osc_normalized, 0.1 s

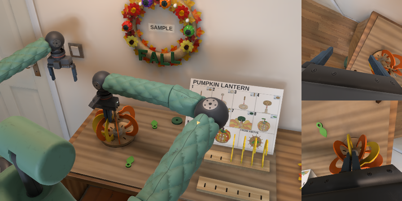R 590 243 167, 0 0 -100, -29 96 0, 4. L 639 574 265, 0 0 -100, 42 -91 0, 110. Camera -173 -580 1022, 66 49 -57, 57 -82 -5

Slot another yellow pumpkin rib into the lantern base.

[0.001, 0.000, -0.012, 0.000, 0.000, 0.000, 0.99, 0.000, 0.000, 0.000, 0.000, 0.000, 0.000, -1.00]
